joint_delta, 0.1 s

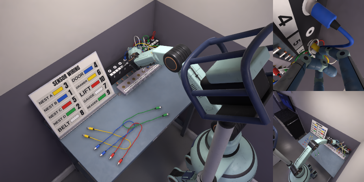R joints 1 49 81 -105 37 129, 734 -161 118, 65 -60 -47, 38 -28 88, 16, tips 0 28 102, 5 7 144, -9 7 145. Torso joints 287. Base. Camera -89 673 1240, 41 -43 -80, -72 -70 0

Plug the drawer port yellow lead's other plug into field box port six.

R505495493521489474496t500500500i487488489m512493493 B500500500
